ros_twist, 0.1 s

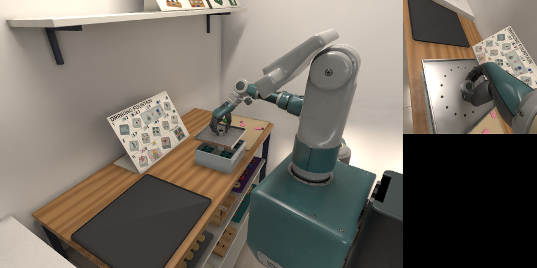R 564 -374 1044, 1 0 -100, 53 85 1, 29, tips 16 25 124, 24 69 125, 6 70 125, -10 43 55, -22 42 51. Base. Camera -43 392 1565, 61 -63 -48, -73 -68 -3

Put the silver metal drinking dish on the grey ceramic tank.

twist: {linear: {x: -0.002, y: 0.001, z: -0.044}, angular: {x: -0.01, y: -0.05, z: -0.04}}
gripper: {position: 0.014}
thumb: {thumb_x: 0.000, thumb_y: 0.000, thumb_z: 0.000}
index: {index_x: 0.000, index_y: 0.000, index_z: 0.000}
middle: {middle_x: 0.000, middle_y: 0.000, middle_z: 0.000}
ring: {ring_x: 0.000, ring_y: 0.000, ring_z: 0.000}
little: {little_x: 0.000, little_y: 0.000, little_z: 0.000}
cmd_vel: {linear: {x: 0.000, y: 0.000}, angular: {z: 0.00}}
